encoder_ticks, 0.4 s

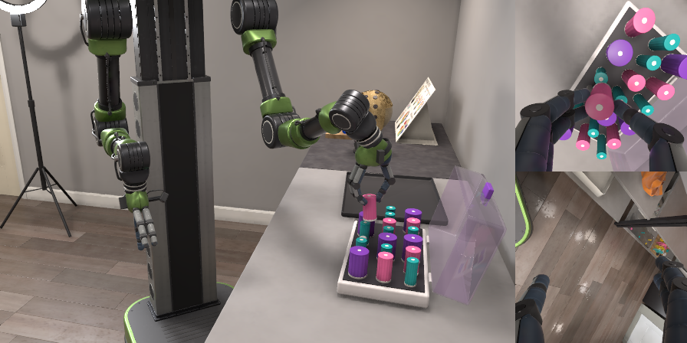R joints 0 -28 125 0 -108 0, 335 -219 32, 49 0 -87, 87 0 49, 126, tips 0 -75 146, 12 74 147, -12 74 147. L joints 1 25 92 -40 -103 -117, 613 295 178, 0 0 -100, 22 98 0, 25, tips 0 22 145, 12 -22 146, -12 -20 146. Torso joints 622. Base. Camera 1506 -439 636, -85 40 -33, 43 90 0
2045,1734,3472,2051,821,2053,126,0,-75,146,12,74,147,-12,74,147,2054,2334,3093,1593,881,716,25,0,22,145,12,-22,146,-12,-20,146,622,0,0,2048

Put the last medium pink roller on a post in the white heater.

2046,1733,3472,2051,822,2053,126,0,-75,146,12,74,147,-12,74,147,2017,2359,3006,1600,928,758,11,0,10,141,12,-11,144,-12,-12,143,622,0,0,2048
